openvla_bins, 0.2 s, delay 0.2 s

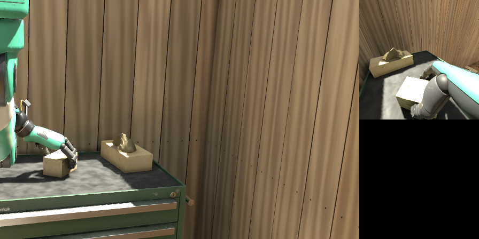R -427 144 1724, 8 72 69, 96 12 -24, 68, tips 20 15 153, 29 103 155, 5 104 154. Camera 582, 8 -97 -21

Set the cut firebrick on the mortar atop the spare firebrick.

141 97 127 128 117 126 115 128 128 128 128 128 128 128 128 128
